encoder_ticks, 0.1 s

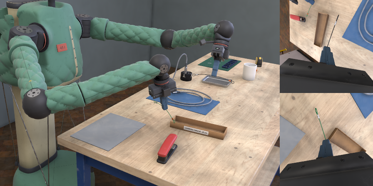R joints 73 41 -64 97 -97 92 -91, 844 -177 95, 7 23 -97, 60 76 23, 0. L joints 84 20 -63 65 -88 91 -132, 990 25 219, 2 -44 -90, -7 89 -44, 0. Torso joints 589. Camera 1392 -1455 720, -43 82 -38, 88 48 4
2877,2520,1322,3150,949,3097,1016,0,3009,2278,1330,2786,1050,3079,544,0,589

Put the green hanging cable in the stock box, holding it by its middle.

2881,2496,1328,3096,964,3079,875,0,3009,2278,1330,2786,1050,3079,544,0,589
